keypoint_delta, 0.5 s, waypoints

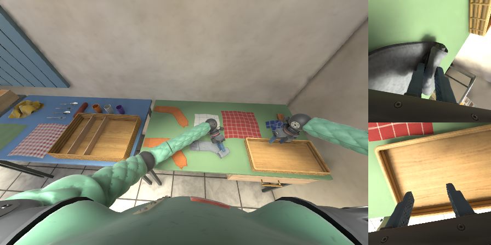R 589 706 385, 0 100 0, 100 0 0, 58. L 276 836 390, 42 64 -64, 36 -77 -54, 19. Base. Head 0 52. Camera 1668, 0 79 61, 100 1 0

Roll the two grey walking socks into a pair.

R500500500 L504490495507483489492515511 B500500500
